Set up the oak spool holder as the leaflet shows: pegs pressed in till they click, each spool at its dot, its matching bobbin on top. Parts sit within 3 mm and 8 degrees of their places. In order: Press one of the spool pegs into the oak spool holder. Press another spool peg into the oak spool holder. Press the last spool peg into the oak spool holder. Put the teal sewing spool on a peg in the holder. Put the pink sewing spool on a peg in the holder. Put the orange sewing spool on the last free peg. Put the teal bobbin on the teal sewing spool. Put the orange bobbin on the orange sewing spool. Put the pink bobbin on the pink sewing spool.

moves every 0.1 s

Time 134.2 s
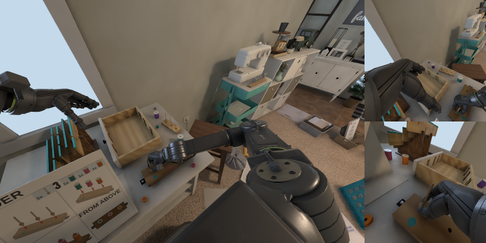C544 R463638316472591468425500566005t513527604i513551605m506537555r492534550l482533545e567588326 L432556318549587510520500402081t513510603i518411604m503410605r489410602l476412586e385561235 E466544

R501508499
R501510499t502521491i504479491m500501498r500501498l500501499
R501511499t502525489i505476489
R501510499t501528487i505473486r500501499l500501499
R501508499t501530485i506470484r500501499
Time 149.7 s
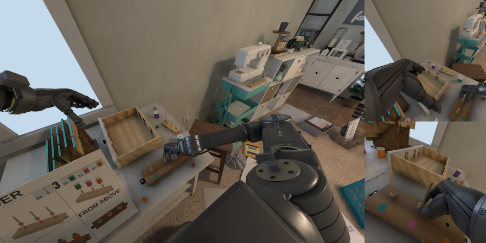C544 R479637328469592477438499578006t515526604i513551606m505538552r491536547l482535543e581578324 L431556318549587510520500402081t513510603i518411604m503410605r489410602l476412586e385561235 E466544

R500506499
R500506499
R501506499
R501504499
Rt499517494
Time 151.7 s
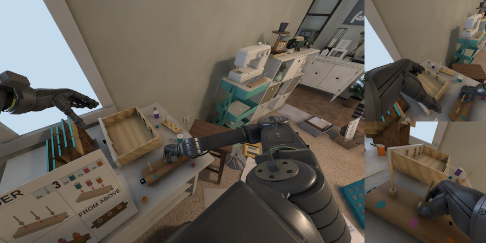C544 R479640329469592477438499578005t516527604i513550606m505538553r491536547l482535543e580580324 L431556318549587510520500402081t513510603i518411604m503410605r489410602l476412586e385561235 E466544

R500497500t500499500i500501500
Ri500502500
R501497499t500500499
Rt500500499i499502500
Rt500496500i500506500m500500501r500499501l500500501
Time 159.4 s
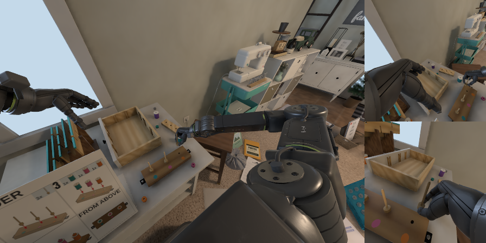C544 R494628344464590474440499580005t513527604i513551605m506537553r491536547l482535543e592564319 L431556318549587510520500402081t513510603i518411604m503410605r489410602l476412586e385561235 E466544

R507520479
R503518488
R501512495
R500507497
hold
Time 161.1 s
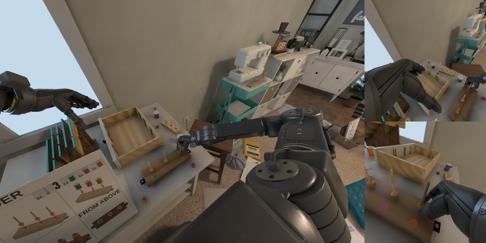C544 R496637340465589472437500578005t513527604i513551605m506537553r491536547l482535543e592567319 L431556318549587510520500402081t513510603i518411604m503410605r489410602l476412586e385561235 E466544

R500506499
hold
hold
hold
R500501499t502520493i504480491
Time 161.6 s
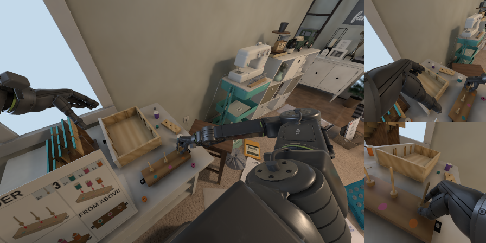C544 R496639340465589472437500578005t513527604i513551605m506537553r491536547l482535543e592568319 L431556318549587510520500402081t513510603i518411604m503410605r489410602l476412586e385561235 E466544

R500500499t504531484i506470482
R500502499t505535481i508467479
R500504498t505536480i508466478
R500506498
R499508497t506532482i507470480
R499510495t508518490i505478486
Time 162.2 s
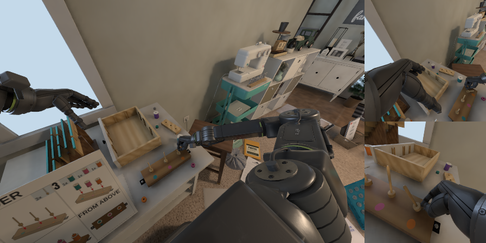C544 R495639341464589473438499578000t508545597i515538600m506537553r491536547l482535543e591568318 L431556318549587510520500402081t513510603i518411604m503410605r489410602l476412586e385561234 E466544

R501510493t507508497i503487493
R502510493t506503500i501493498m500500501r500500501
Rt506498501i500498500m500500502r500499502l501499501
Rt506493503i500501501m500499503l501499502
R500503497500500500500t505494503m500499503r500499502l500499502
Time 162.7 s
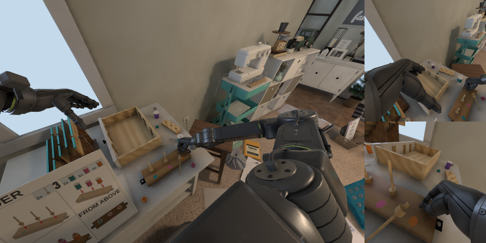C544 R496642341465589472437500578000t508544597i515538601m506537555r491535549l482534544e591569319 L431556318549587510520500402081t513510603i518411604m503410605r489410602l476412586e385561235 E466544

R499502498t505490506i499505503m499500500r500501500l500501500
Rt504489505i499505503m500501500r501500500l500500501
R500500499500500500500t505497502i501496499m500500501r500500501
Rt505499501i502494498
Rt505500500i502494497
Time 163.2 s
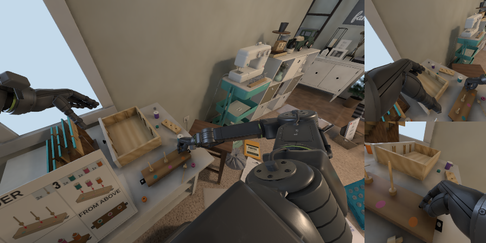C544 R496641341465589473438499578000t509543598i517538602m505537557r491535550l482534546e591569319 L431556318549587510520500402081t513510603i518411604m503410605r489410602l476412586e385561235 E466544

Rt504502499i501495497
Rt503503498i500495497
Rt502502499i499498499m500500499r500500499l500500499
R500499499t502496502i498504503m500500498
R500498499t501492503i497507503m500500499
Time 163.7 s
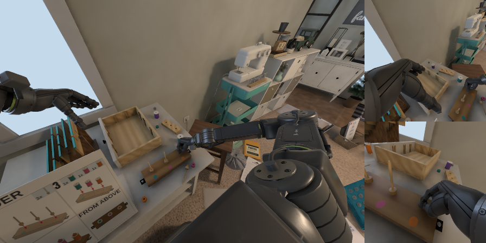C544 R496642341465589472438499578000t511543598i519537602m505537556r491535550l482534545e591569319 L431556318549587510520500402081t513510603i518411604m503410605r489410602l476412586e385561235 E466544

R500496499t501484505i497513504m500500503r500499502l501499502
Rt501478505i497520504m500500505r500498503l501498503
Rt502479504i498520504m500500505r500498503
Rt501485502m500500504r500499503
Rt501490502i499504500l500500501
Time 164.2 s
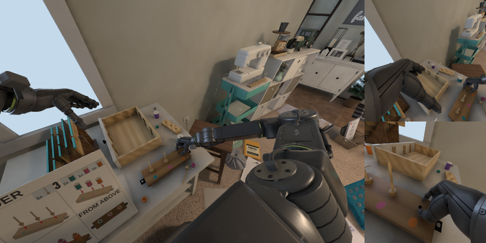C544 R496641341465589472438499578011t511523603i515558606m505537561r492533553l482532548e591569319 L431556318549587510520500402081t513510603i518411604m503410605r489410602l476412586e385561235 E466544

Rt501493502l500500501
Rt501495502r500501501
R500497498i499500499l500500501 L500496499
R500491498t501498501i499499499r500501501e499492500 L500490499e500491501
R500482499t500500501l500501501e499483500 L500482498e500482500
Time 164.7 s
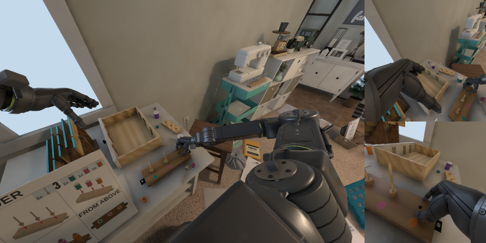C544 R496640340465589472438500578019t513516605i513559606m505537562r492534555l482532549e592569319 L431556318549587510520500402081t513510603i518411604m503410605r489410602l476412586e385560235 E466544

R500473499t499503500e499475501 L500473498e500474500
R500469499t499504499e500473500 L500469498e501472502
R500469499e500473500 L500469498e501472502
R500471499e500473500 L500471499e501473501
R500473499e499473501 L500473499e500473500
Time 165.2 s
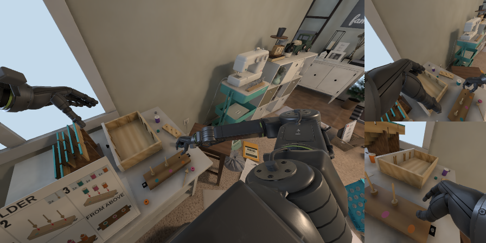C544 R496639341465589472438499578015t513520605i513559605m505537562r492534555l482533550e592567319 L432555318549587510520500402081t513510603i518411604m503410605r489410602l476412586e385559235 E466544

R500473499e499474501 L500473499e500474500
R500473499e499475501 L500473498e500474501
R500476498e499477500 L500476498e500477500
R500478498e499478501 L500478498e501477499
R500482498e498480501 L500482499e500480498
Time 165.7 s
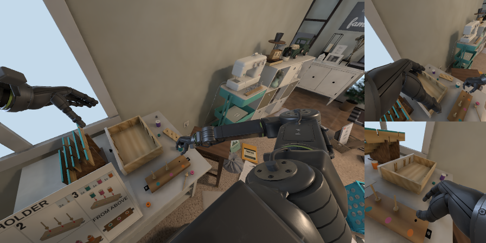C544 R496639340465589472438499578015t513520604i513559605m505537562r492534555l482533550e592568319 L432555318549587510520500402081t513510603i518411604m503410605r489410602l476412586e385560235 E466544

R500488499 L500488499
L500495498
hold
hold
hold
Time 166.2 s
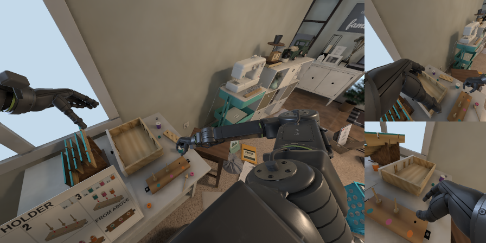C544 R496640341465589472438499578015t513520604i513559605m505537562r492534555l482533550e592569319 L432556318549587510520500402081t513510603i518411604m503410605r489410602l476412586e385561235 E466544

R502500497495504502500t500499500i500501500
R503501496489509504500
R505503495482515506500
R505504494478518507500
R505505492476519508500
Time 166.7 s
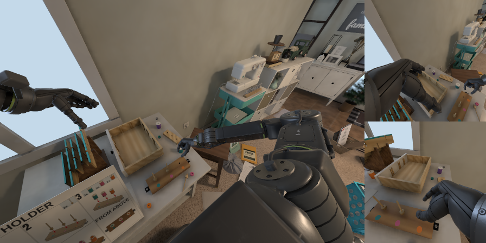C544 R497641339452579461452514587016t513519604i513560605m505537562r492534555l482533550e593568318 L432556318549587510520500402081t513510603i518411604m503410605r489410602l476412586e385560235 E466544

R505504492475520508500
R504504491475520509500
R503504490475520509500
R503505489475520509500
R503505489475520508500
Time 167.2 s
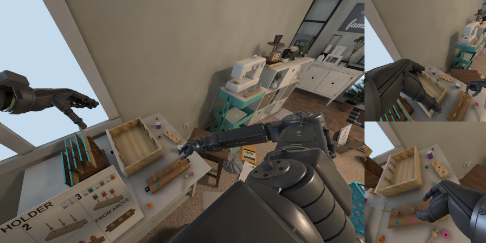C544 R498643335430554453475544587016t513519604i513560605m505537562r492534555l482533550e594569316 L432556318549587510520500402081t513510603i518411604m503410605r489410602l476412586e385560235 E466544

R502505490475520508500
R502504489475519508500
R502505488475519508500
R503505488475520507500
R504505488474520507500
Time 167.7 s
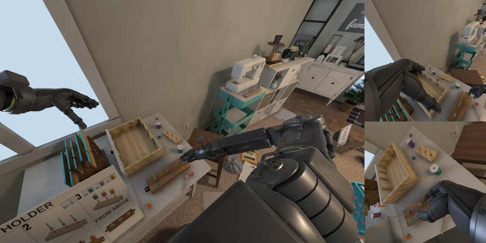C544 R498644331412527462493573568016t513519604i513560605m505537562r492534555l482533550e595570314 L432556318549587510520500402081t513510603i518411604m503410605r489410602l476412586e385560235 E466544

R504504488474520507500
R504504488473520506500
R504505488474520506500
R504505488474520506500
R504505488475520505500e506509490
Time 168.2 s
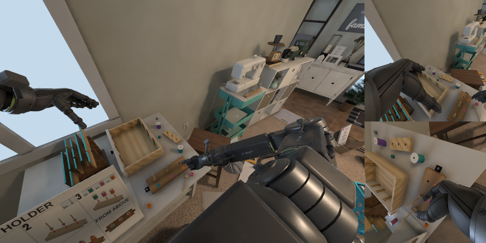C544 R500646327401506484501594534016t513519604i513560605m505537562r492534555l482533550e597572312 L432556318549587510520500402081t513510603i518411604m503410605r489410602l476412586e385560235 E466544

R504504488474520505500e506508489
R505504487474520505500
R504504488474520505500
R503504489474520505500
R503504489474520505500
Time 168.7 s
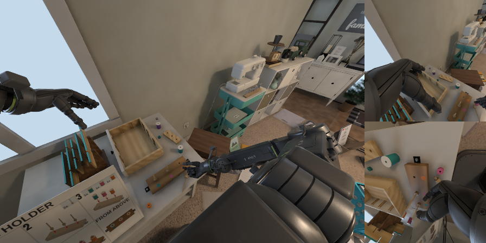C544 R502648324401499511499600498016t513519604i513560605m505537562r492534555l482533550e599575309 L431556318549587510520500402081t513510603i518411604m503410605r489410602l476412586e385561235 E466544

R503504489475520505500
R503504489475520505500
R503504489475520505500
R502504490475521505500
R502504490475521506500
